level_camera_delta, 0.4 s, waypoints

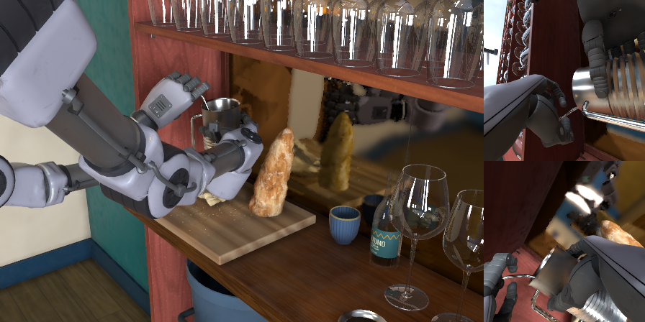R -42 361 1123, -52 -2 85, 85 -10 52, 81, tips 15 0 125, 25 97 127, 5 96 126, -15 96 122, -38 93 107. L -98 285 1145, 41 -16 90, -62 67 40, 10, tips 15 -29 108, 22 -64 110, 5 -43 74, -11 -40 66, -27 -37 60. Base. Camera 1486, 0 37 93, 100 0 0

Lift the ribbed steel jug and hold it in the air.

R501500500500500500486t502533498i500487502m500489500r501494501l499499501 L502499504499500500499t500501500i500502500m500500500r500500500l500500500 B500499500
